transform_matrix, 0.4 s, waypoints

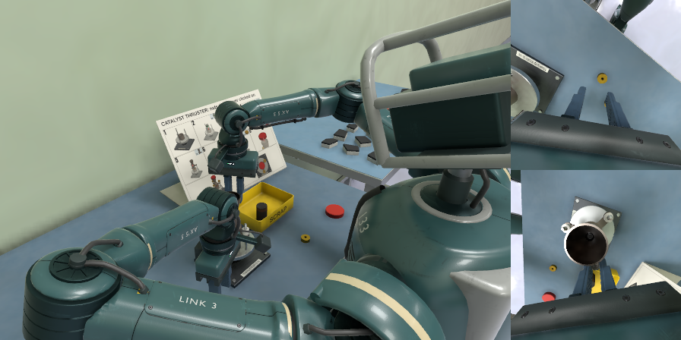R 485 -44 163, 0 0 -100, 87 50 0, 14. L 360 138 83, 1 1 -100, -35 94 0, 37. Base. Camera -29 497 672, 55 -67 -50, -77 -64 0
right matrix: -0.501 0.866 -0.005 0.485 0.866 0.501 0.002 -0.044 0.004 -0.003 -1.000 0.163; gripper: 0.014
left matrix: -0.937 -0.349 0.008 0.360 -0.349 0.937 0.007 0.138 -0.010 0.004 -1.000 0.083; gripper: 0.037
base: 0.000 0.000 0.000

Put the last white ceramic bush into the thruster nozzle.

right matrix: -0.501 0.866 -0.002 0.485 0.866 0.501 0.005 -0.044 0.005 0.001 -1.000 0.162; gripper: 0.008
left matrix: -1.000 -0.013 0.003 0.345 -0.013 1.000 -0.002 0.146 -0.003 -0.002 -1.000 0.029
